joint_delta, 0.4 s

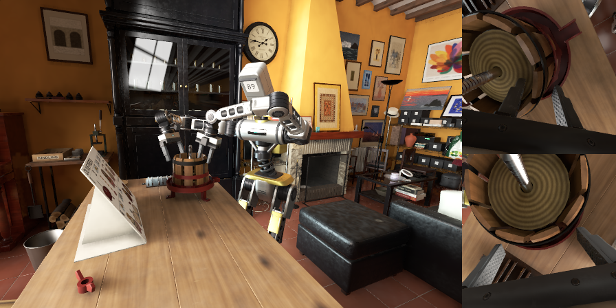R joints 99 61 -89 92 -65 92 -72, 445 -272 192, -9 34 -93, 97 25 0, 110. L joints 118 2 -107 88 -61 62 -87, 402 -112 197, 6 -25 -96, -25 93 -26, 42. Torso joints 413. Base. Camera 1115 608 425, -77 -60 -20, -62 79 2

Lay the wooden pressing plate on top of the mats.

R511537505421519505514458 L551575517539545556542520 B500500500
